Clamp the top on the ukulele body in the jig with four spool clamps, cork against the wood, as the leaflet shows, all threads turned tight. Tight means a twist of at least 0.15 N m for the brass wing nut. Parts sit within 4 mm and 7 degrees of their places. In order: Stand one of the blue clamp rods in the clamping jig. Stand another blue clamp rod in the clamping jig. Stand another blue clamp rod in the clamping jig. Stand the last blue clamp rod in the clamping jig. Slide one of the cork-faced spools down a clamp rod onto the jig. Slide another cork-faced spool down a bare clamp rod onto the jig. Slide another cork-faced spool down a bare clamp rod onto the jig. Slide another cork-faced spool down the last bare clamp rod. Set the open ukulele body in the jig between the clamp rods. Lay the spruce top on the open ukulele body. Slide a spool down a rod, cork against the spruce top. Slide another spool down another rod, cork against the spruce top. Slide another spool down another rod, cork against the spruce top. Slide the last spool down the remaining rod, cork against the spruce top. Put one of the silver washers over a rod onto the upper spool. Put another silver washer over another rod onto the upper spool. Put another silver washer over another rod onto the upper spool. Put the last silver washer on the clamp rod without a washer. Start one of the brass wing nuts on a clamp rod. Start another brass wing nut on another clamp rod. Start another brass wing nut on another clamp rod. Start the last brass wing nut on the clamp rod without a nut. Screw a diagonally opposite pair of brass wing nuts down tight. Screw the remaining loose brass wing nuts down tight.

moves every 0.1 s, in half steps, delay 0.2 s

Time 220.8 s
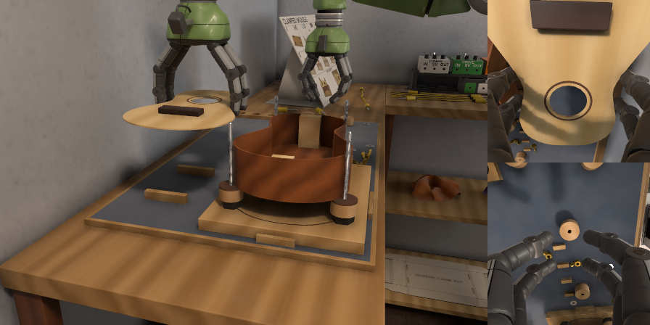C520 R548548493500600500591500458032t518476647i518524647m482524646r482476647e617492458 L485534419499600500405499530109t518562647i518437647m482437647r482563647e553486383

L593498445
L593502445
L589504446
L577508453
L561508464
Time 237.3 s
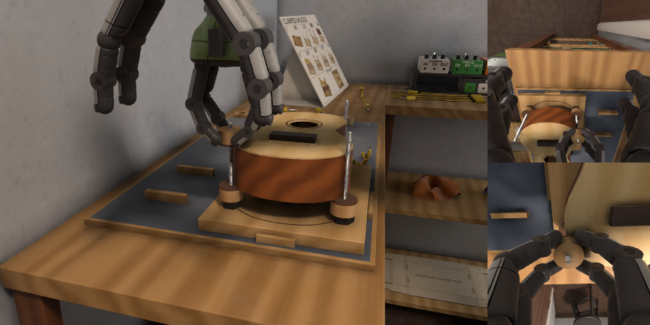C520 R497539388500600500595500469013t519486646i518515647m482515646r482485647e567475422 L489519342500600500405500531126t518571647i518429647m482429647r482571647e561481353

R531454548500516500500
R552472582500530500500i500501500
R565486599500536500500
R565488601500538500500
R563490599501540498500
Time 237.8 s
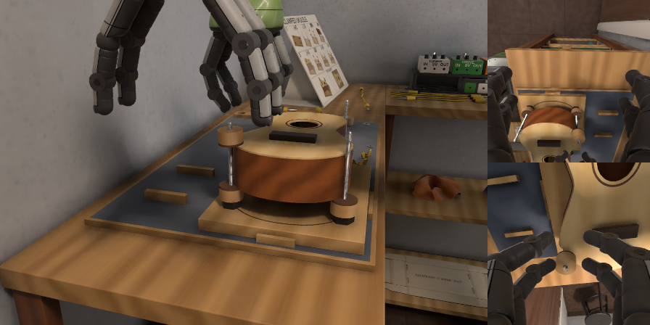C520 R504530400499600499590500456032t518476646i518524647m482523646r482476646e573479428 L489519341500600500405500531126t518571647i518429647m482429647r482571647e561481353

R563490599501540498500
R562492597501540498500
R563498599501540498500
R560520596501538498500
R557544591501538498500e561522536 Le498502501
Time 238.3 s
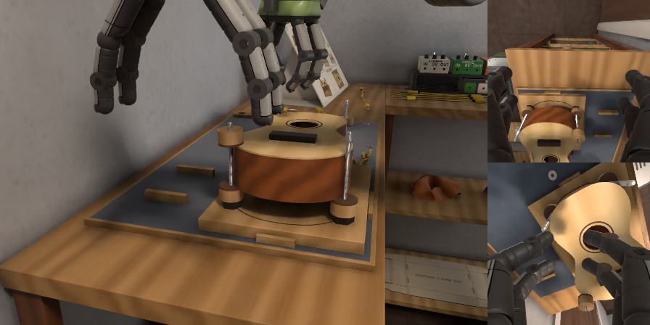C520 R520528425499600499569500428032t518476646i518524646m482523646r482476646e591488442 L489519342500600500405500531126t518571647i518429647m482429647r482571647e561481352

R553564583501540496500
R549572576501540498500
R544586565502540499500
R534592553500536500500
R527588541500528500500
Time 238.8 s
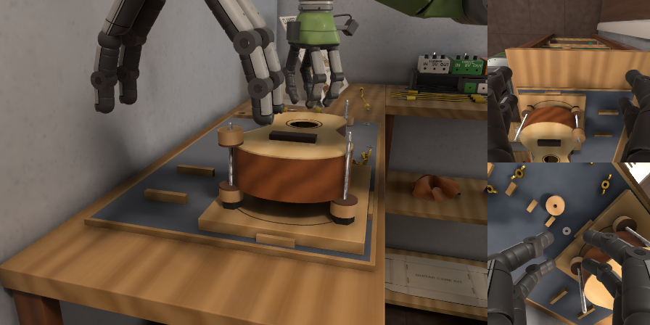C520 R534542447500600499540500408032t518476646i518524646m482523646r482476646e607496451 L489519342500600500405500531126t518571647i518429647m482429647r482571647e561482352

R520572528500520500500
R512542515502512499500
hold
R502500499501500502500
hold
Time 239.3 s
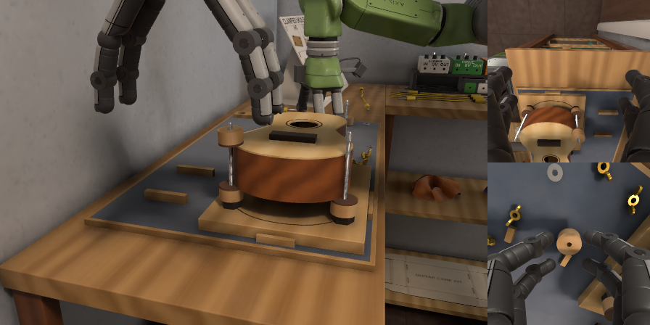C520 R539559455500600500521500402032t518476646i518524646m482523646r482476646e615505452 L489519342500600500405500531126t518571647i518429647m482429647r482571647e561482352

hold
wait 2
R500498500
hold
R500500500
hold
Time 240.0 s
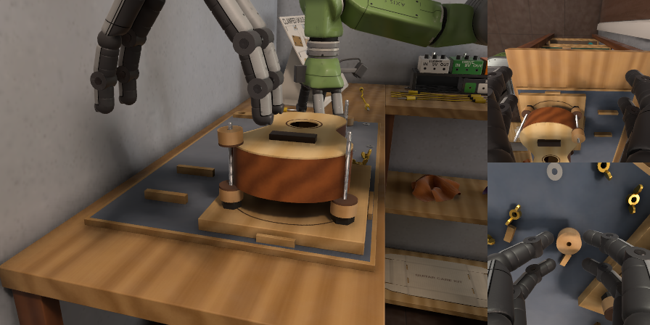C520 R538559455500600500521500402032t518476646i518524646m482523646r482476646e615505452 L489519342500600500405500531126t518571647i518429647m482429647r482571647e561482352

hold
R502498501
R502506501
R504520501
R504530501
R502530499
R502522499500500500500
